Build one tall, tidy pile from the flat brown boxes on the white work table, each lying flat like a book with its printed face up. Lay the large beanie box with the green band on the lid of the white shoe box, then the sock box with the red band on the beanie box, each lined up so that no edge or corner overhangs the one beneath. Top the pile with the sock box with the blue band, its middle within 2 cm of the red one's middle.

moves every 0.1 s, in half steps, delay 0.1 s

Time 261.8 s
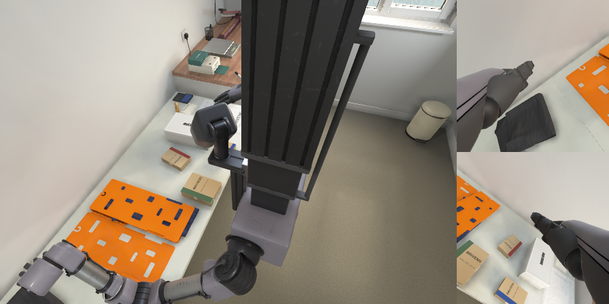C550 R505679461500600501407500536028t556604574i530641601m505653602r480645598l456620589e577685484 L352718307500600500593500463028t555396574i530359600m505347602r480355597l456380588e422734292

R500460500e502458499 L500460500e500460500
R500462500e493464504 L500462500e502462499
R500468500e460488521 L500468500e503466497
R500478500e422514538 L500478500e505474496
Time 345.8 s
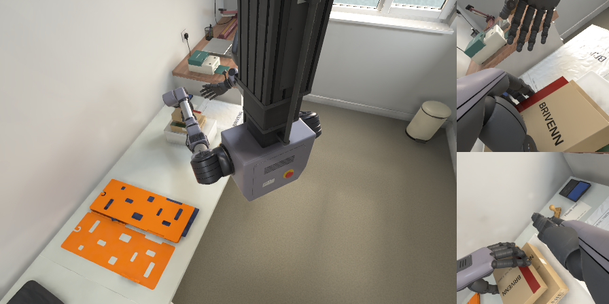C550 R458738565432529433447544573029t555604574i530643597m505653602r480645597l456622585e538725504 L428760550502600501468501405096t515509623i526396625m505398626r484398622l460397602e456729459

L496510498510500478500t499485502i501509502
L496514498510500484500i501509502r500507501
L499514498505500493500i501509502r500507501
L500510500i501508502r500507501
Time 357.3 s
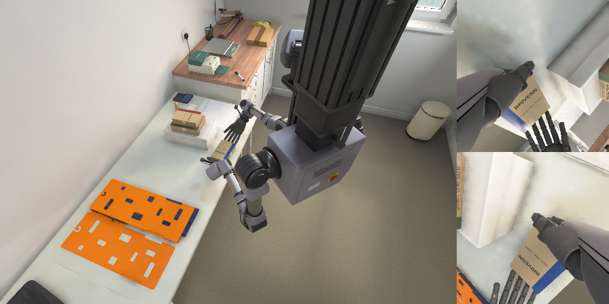C550 R488782522441510420477593528031t555604574i530643597m505656599r480647594l456622585e566730487 L476783494527489596527405481029t556396575i530361602m505345600r480354596l456380589e521770377

Rr500497504 Lm500503504
Rr500496504 L503496503m500502502
R498492491m500497504r500496505 L503490503r500503504
R498478491m500496504 L502476506
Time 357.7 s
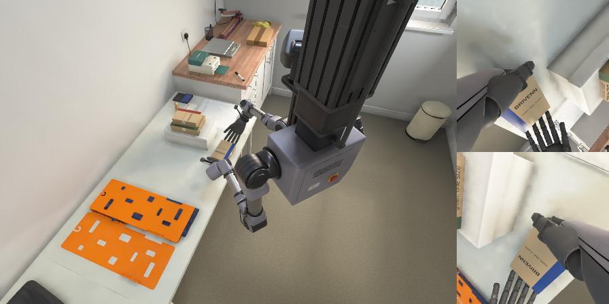C550 R488782522441510420477593529031t555604574i530643597m505656599r480647594l456622585e566730486 L476782494527489596527405482029t556396575i530361602m505345600r480354596l456380589e521770378

R498450494r501494507 L502448506m500504505
R500424497496500501500r501493508 L501422507506502498500m500505506r501505506
R510408499494506502500m500494506 L503406513506508498500m500506507
R520402502493512504500 L507400520503514497500
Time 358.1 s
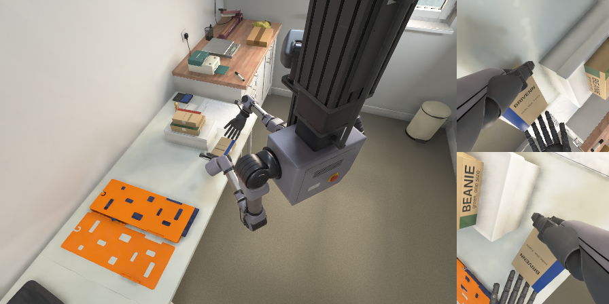C550 R489770522440510421478593529030t555604574i530643597m505655600r480646596l456622585e567735483 L477771494528489595526405481029t556396575i530361602m505345600r480353595l456380588e521770379

R534400505492520507500r501494506 L513396531505522496500m500506506r501505506
R544402512492526507500m500495506r501494506 L518398540506530498500m500506506
R549404511490528506500m500496505 L521400543506532498500r501505506
R552404511489530509500m500495506 L522402547506534498500
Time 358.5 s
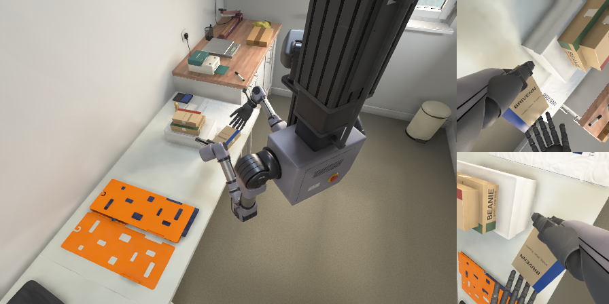C550 R497749526426508433482593531030t555604574i530643597m505653602r480645597l456622585e571743477 L480750500544490589522405478028t556396575i530361602m505346601r480354597l456380588e511770390

R552402511491530511500m500496505r501494506 L523400549506534498500m500506506r501506506
R550404510492532509500m500495505 L525402550506536498500i500497496m500506507
R550416510492532509500r501494507 L529416552506536495500m500506507
R551438507491532511500r501493507 L529436552506536495500
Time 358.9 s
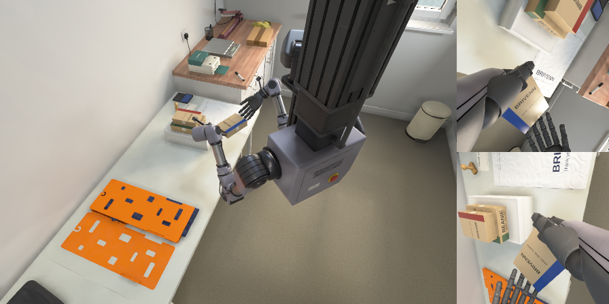C550 R509729530412504453487594532030t555604574i530643597m505653602r480644597l456622585e578748477 L484730509564490576516405473028t556396575i530361602m505347602r480356598l456380588e497764409

R551462507492532512500r501494507 L533460554505536496500m500505505
R548482506493532511500 L534480555505536496500
R546494505493532511500 L536492554503536495500
R546496505495534512500 L538496557503536495500r501504504
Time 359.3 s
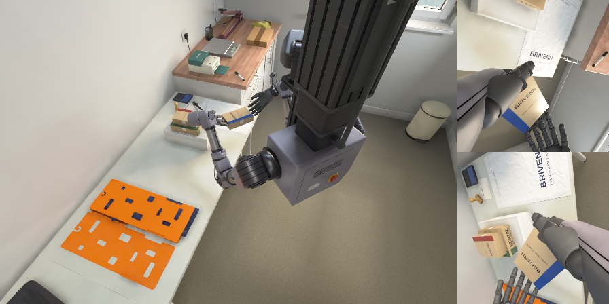C550 R521722533403499477492594532029t555604574i530643597m505653602r480645598l456622585e586753476 L490724519582490557509405470027t556396575i530360602m505347602r480356598l456380588e491755426

R544496505496534514500 L538496557503536495500
R544498505496534514500m500495505 L542496559503536495500
R542498503498534513500 L542496559502536493500
R541496505498534513500r501494506 L545496559502536493500r501505505
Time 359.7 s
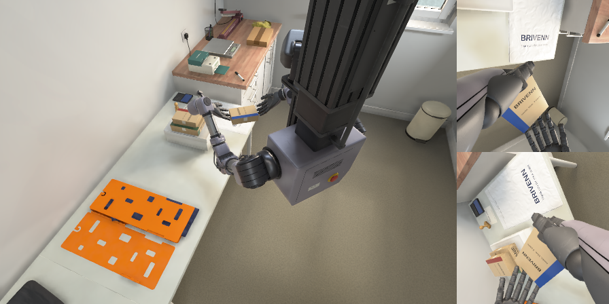C550 R532722536400494502496594533029t555604574i530643597m505653602r480644598l456622585e594759469 L498724530594489533501405468028t556396575i530360602m505347602r480355597l456380588e491744440

R537496503499534514500m500496505 L547496557500534494500r501505506
R535496504500532513500 L547498555500532494500
R531496502499530511500r501495505 L544498549500530494500
R523496502499526511500 L540496540500524494500r501505505
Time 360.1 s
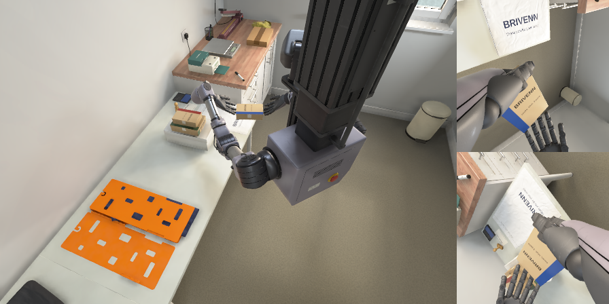C550 R542722538404490527500594533029t555604574i530643597m505653603r480644598l456622585e595763461 L506724541599489509492405469028t556396575i530360602m505347602r480355598l456380588e491727454

R511496501501516510500 L529496525500516494500
Rm500496504 L518498511499508496500
R496496501501502507500 L512498505
Rr500496505 Lm500504505
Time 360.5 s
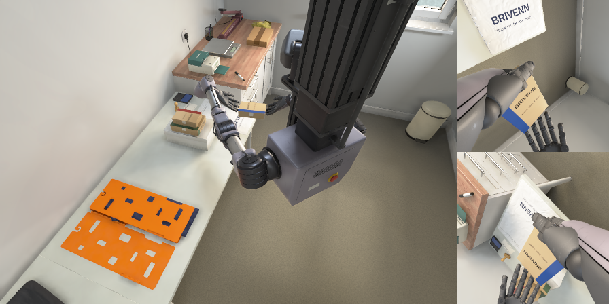C550 R545722538408489537502595533029t555604574i530643597m505653602r480644598l456622585e593764456 L510723545599489499489405470028t556396575i530360602m505347602r480356598l456380588e491711461

hold
hold
Rr500496504
B501501500
Lm500504504 B501503500
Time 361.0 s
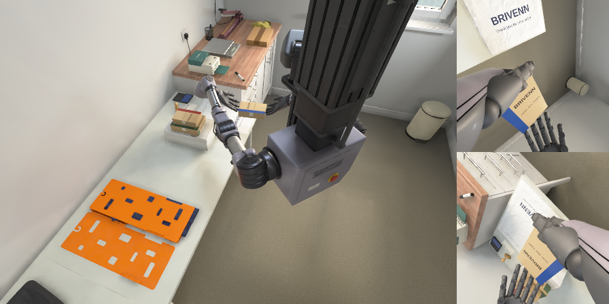C550 R545722538408489537502595532030t555604574i530643597m505653602r480645598l456622585e593764456 L510723546599490499490405470028t556396575i530360602m505347603r480356598l456380588e492711461

Rm500496505 L507498499 B502505499
B503506499
Lm500503504r501504505 B503506499
Rm500496504 B503507499
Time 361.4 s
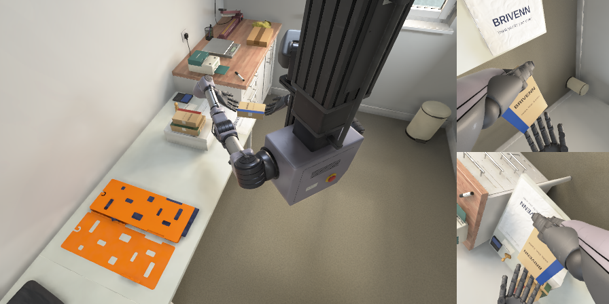C550 R543722538408489537502595532030t555604574i530643597m505654602r480645597l456622585e591764456 L508723546599489499490405470028t556396575i530360602m505347602r480356598l456380588e490711461

Rm500496505 Ll500498497 B504508499
Rm500496504 Lm500505506 B504509499
Rm500496504r501495505 Lm500506506 B504509499
Rm500497504 Lm500507507 B504509498
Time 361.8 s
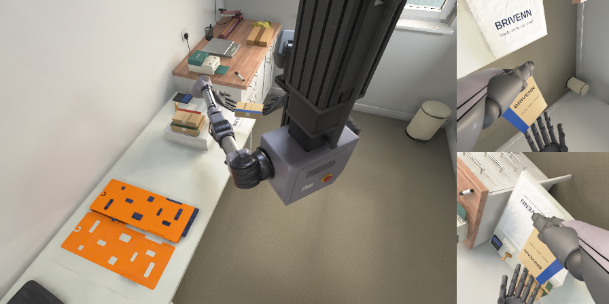C550 R540722538408489538502595532030t555604574i530643597m505654601r480645597l456622585e587764456 L504723546599489499490405470028t556396575i530360602m505346602r480355597l456380588e486711461

Rm500495505 B504509498
Rm500495505 Lm500503502 B504509499
Rr501495506 B504508499
Rm500495505r501494506 Lm500502502 B504507499
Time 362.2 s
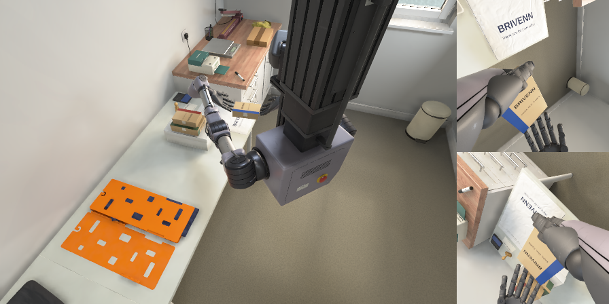C550 R536722538408489538502595532030t555604574i530643597m505654601r480645597l456622585e583764455 L501723546599490498490405470027t556396575i530360602m505348603r480356598l456380588e482711462

Rr501495506 Lm500504504 B503506499
Lr501504505 B502505499
Rm500496505 Lm500504504r501504505 B502504499
Lm500504505r501503504
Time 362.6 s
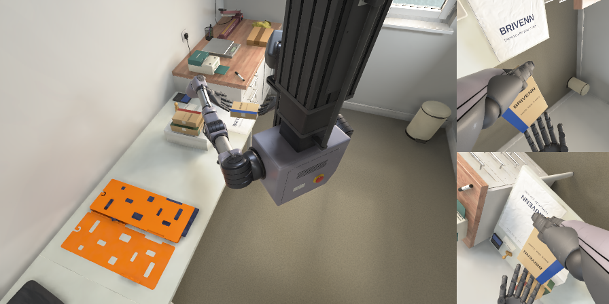C550 R534722538408489538502595532029t555604574i530643597m505653602r480644598l456622585e580764455 L498723546599490498489405470028t556396575i530360602m505347602r480354597l456380588e479711462

Lr501505505
Lm500504505r501505505 B500501500
Lm500504504 B501503500
Rr500496504 Lr501505505 B502504500
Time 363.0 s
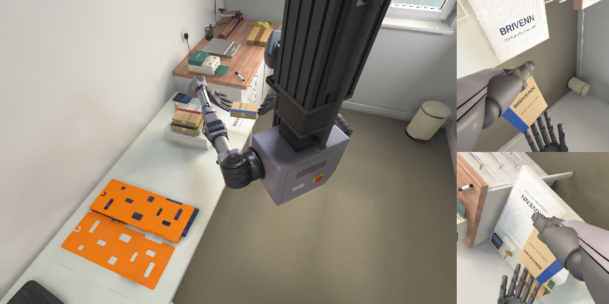C550 R533722538408489538502595532030t555604574i530643597m505653602r480644598l456622585e580764455 L498723546599489498489405470028t556396575i530360601m505347602r480355597l456380588e478711462

Lr501506506 B502505500
Rm500496504 Lm500504505 B503506499
B503507499
B504508499
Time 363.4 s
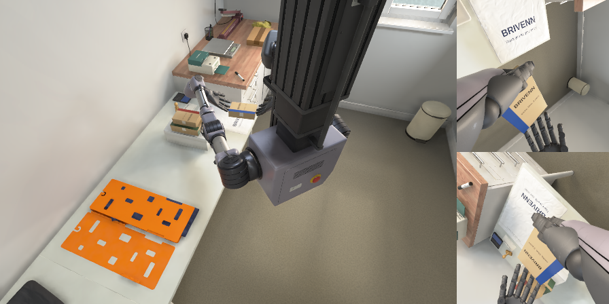C550 R531722538408489539502595532030t555604574i530643597m505654602r480644598l456622585e577764455 L495723546599489498489405470028t556396575i530360601m505347602r480355597l456380588e476711462

Lr501506506 B504509499
B504510498
Rm500495505 Lr501506506 B504509498
Lr501506507 B504509499
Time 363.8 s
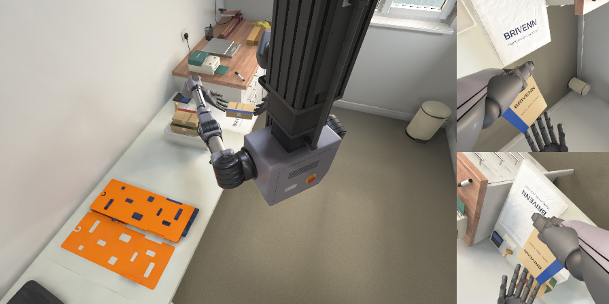C550 R527722538409489539502595532030t555604574i530643597m505654602r480645597l456622585e573764455 L492723546599490497489405470028t556396575i530360601m505347603r480356598l456380588e472711462

Lm500503503 B504509499
Lr501505506 B504508499
Rm500495506 Lr501505505 B504507499
L510498499499502493500 B503506499
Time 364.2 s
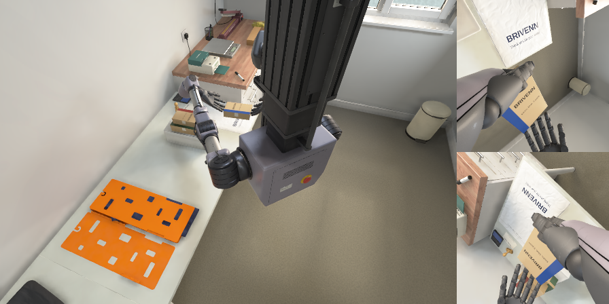C550 R523722538409489539503595532029t555604574i530643597m505653602r480645597l456622585e569764455 L488723546599490497489405470028t556396575i530360601m505347602r480356598l456380588e468711462

Lr501505505 B502505499
Lm500503503 B502504499
Rm500495505
hold
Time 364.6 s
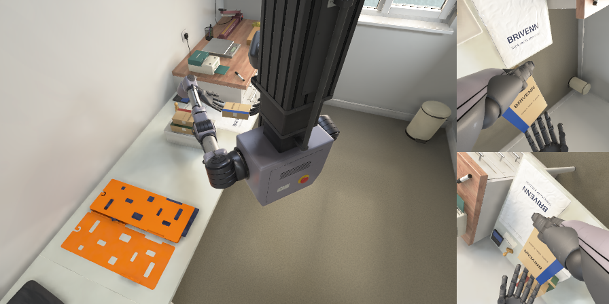C550 R522722539409489540503595532030t555604574i530643597m505653602r480645597l456622585e567764455 L486723546599489496489405470028t556396575i530360601m505347602r480355597l456380588e466711463

B500501500
Lm500503504 B501503500
B502504500
Lr501505506 B502505499
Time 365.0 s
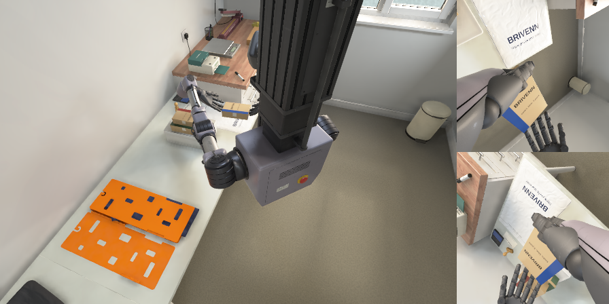C550 R521722538409489540503595532030t555604574i530643597m505653602r480645597l456622585e566764455 L485723546599489496489405470028t556396575i530360601m505346602r480355597l456380588e465711463

B503506499
B504507499
B504508499
Lm500503503r501505506 B504509499
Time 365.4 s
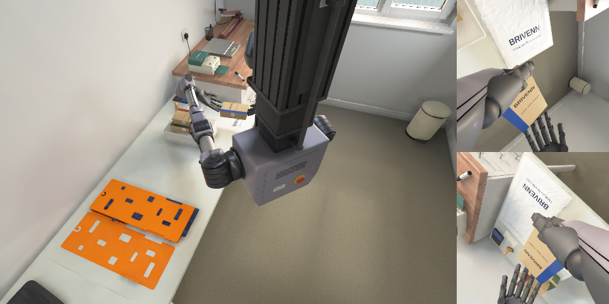C550 R518722539409489540503595532030t555604574i530643597m505653602r480645597l456622585e564764455 L483723547599489496489405470028t556396575i530360601m505346602r480355597l456380588e463711463

B504510499
Lm500504504r501506506 B504510498
Lr501507507 B504509498
B504508499
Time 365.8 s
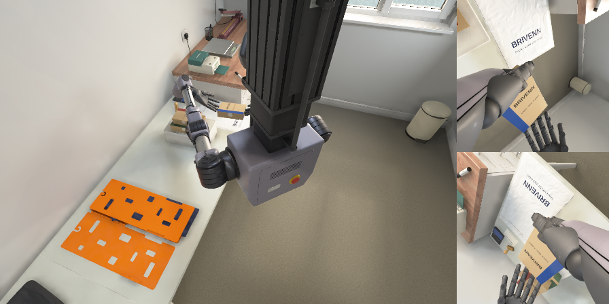C550 R514722539409489540503595532030t555604574i530643597m505653602r480645597l456622585e559764455 L479723547599489495488405470028t556396575i530360601m505346602r480355597l456380588e458711463

Li500497496r501506506 B504508499
B503507499
B503506499
B502505499
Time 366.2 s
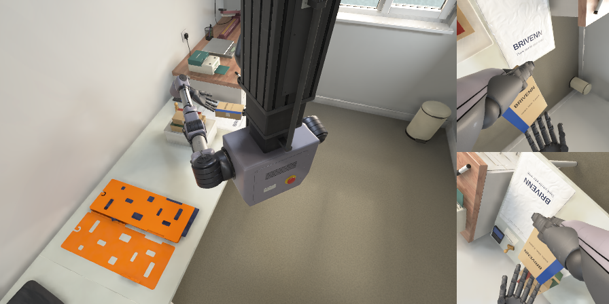C550 R511722539409489541503595532030t555604574i530643597m505653602r480645597l456622585e556764455 L476723547599489495488405470028t556396575i530360601m505347602r480356597l456379588e455711464

B502504499
Lr501505506
hold
Lr501505506 B500501500
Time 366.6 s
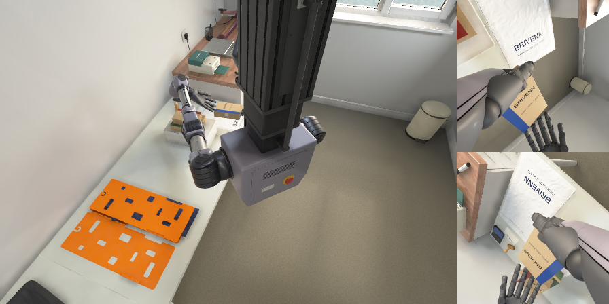C550 R510722539409489541503595532030t555604574i530643597m505653602r480645597l456622585e554764455 L475723547599489495488405470028t556396575i530360601m505347602r480355597l456379588e453711464

B501502500
Lr501505505 B502504500
Lr501504505 B503506499
Lm500503504r501505505 B503507499
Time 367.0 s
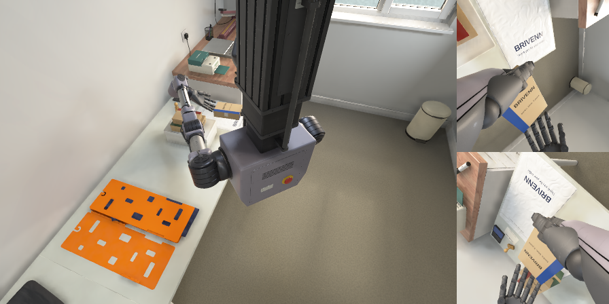C550 R509722539409489541503595532030t555604574i530643597m505653602r480645597l456622585e553764455 L473723547599489495488405470028t556396575i530360601m505347602r480355597l456379587e452711464

Rm500496505 L507498499r501505505 B504508499
Lr501505505 B504508499
Lr501506506 B504509499
Lr501506506 B504509499
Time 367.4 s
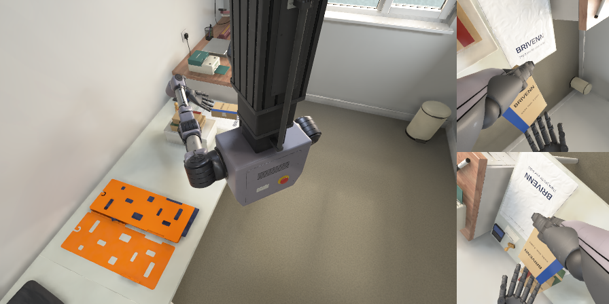C550 R505722539409489541503595532030t555604574i530643597m505654602r480645597l456622585e550764455 L470723548599489495488405470028t556396575i530360601m505346601r480355597l456379587e449711464

Rm500496505 Lr501506506 B504509498
Lr501506506 B504509498
Rm500495506 Lr501506507 B504509499
Rm500492508 Lr501506507 B504508499
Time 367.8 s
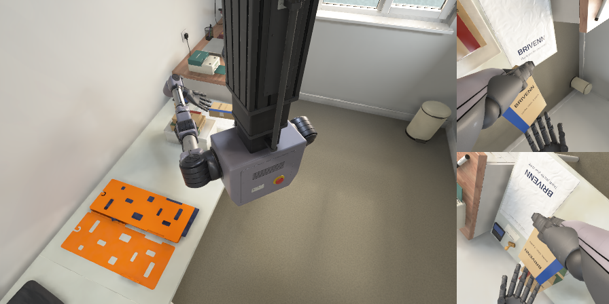C550 R502722539410489542503595532030t555604574i530643597m505654602r480645597l456622585e545764454 L466723548599489494488405470028t556396575i530360601m505346602r480356597l456379587e445711464

Rm500492509 Ll500500499 B503507499
Rm500493507 Lr501506506l500499498 B503505499
Rm500494506 Lr501506506 B502504499
Rm500492508 Lr501506506 B501503500
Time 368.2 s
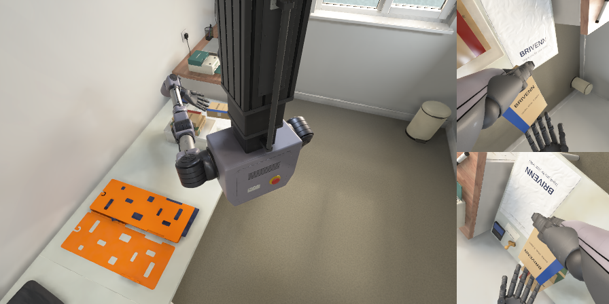C550 R499722539410489542504595532029t555604574i530643597m505652604r480644599l456622585e542764454 L463723548599489494488405470028t556396575i530360601m505346602r480355597l456380588e441711465

Rm500498502 B501502500
Rm500499500r500498502
Rr500499501 B501501500
Rm500499500 Lm500504503 B501503500
